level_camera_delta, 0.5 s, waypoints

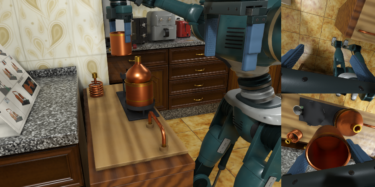R -84 127 930, -1 100 -1, 65 0 -76, 83. L 155 97 422, 0 100 0, -25 0 97, 110. Base. Camera 435, -1 36 93, 100 4 0

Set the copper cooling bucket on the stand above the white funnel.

R530530580500545499490 L500500500500500500500 B500500500
